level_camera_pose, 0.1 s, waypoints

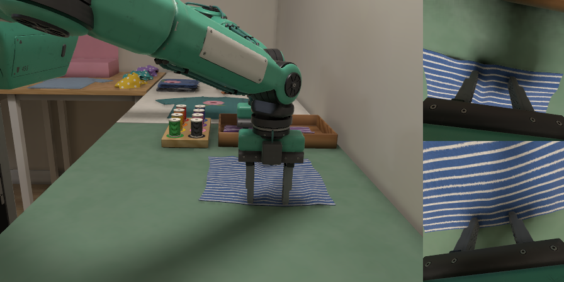R 105 307 659, 0 100 0, 100 0 -7, 52. L 116 303 873, 0 100 1, 100 0 -5, 52. Base. Camera 321, 0 29 96, 100 -1 0
R526577415500600500600500493052 L529576468500600501600500495052 B500500500

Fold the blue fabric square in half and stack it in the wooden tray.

R526577414500600499600500493052
